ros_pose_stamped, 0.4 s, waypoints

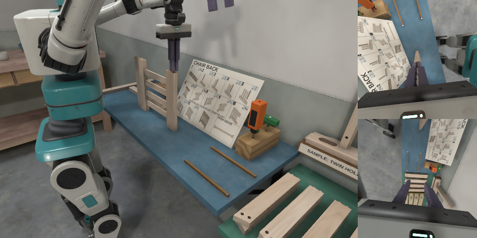R 446 -350 540, 18 -14 -97, 96 23 14, 48. L 426 -67 298, 0 0 -100, -100 -9 0, 6. Base. Camera 97 -910 563, 34 81 -49, 92 -38 1
right_pose: {position: {x: 0.4457, y: -0.3503, z: 0.5402}, orientation: {x: 0.619, y: 0.777, z: 0.000, w: 0.113}}
right_gripper: {position: 0.0477}
left_pose: {position: {x: 0.4259, y: -0.0667, z: 0.2980}, orientation: {x: 0.738, y: -0.675, z: 0.000, w: 0.001}}
left_gripper: {position: 0.0062}
base: {forward: 0.0000, left: 0.0000, turn_left: 0.000}

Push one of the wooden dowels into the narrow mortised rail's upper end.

right_pose: {position: {x: 0.4466, y: -0.3503, z: 0.5400}, orientation: {x: 0.619, y: 0.777, z: 0.000, w: 0.113}}
left_pose: {position: {x: 0.4263, y: -0.0658, z: 0.2971}, orientation: {x: 0.738, y: -0.675, z: -0.001, w: -0.003}}
left_gripper: {position: 0.0172}
base: {forward: 0.0000, left: 0.0001, turn_left: 0.000}
